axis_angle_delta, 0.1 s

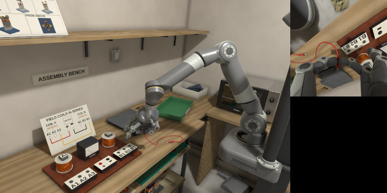R 515 339 146, 23 -6 -97, 60 79 10, 3, tips 0 -16 157, 30 94 176, 0 10 161, -30 95 176. Base. Camera -103 1121 743, 58 -73 -36, -77 -64 5

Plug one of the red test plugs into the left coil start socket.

position: 0.0 2.5 0.3; rotation: 0.33 0.33 -0.88 12.8; gripper: 0.0; thumb: 0.0 1.4 -1.0; index: 0.0 0.1 0.0; middle: 0.0 -2.2 -1.3; ring: 0.0 0.0 0.0
